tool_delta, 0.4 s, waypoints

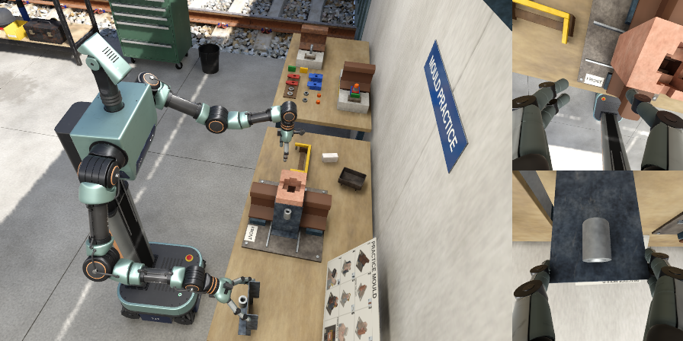R 3 1285 546, 81 59 -5, 6 0 100, 124, tips 0 -71 147, 12 70 147, -12 72 146. L 163 1160 1215, 0 100 0, 2 0 -100, 80, tips 0 49 146, 12 -48 147, -12 -48 147. Base. Camera 1469, 2 73 68, 100 -2 0

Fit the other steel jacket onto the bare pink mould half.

R469499481502500501483t500545502i500460503m500466506 L501501501500500500501t500500500i500500500m500500500 B500500500
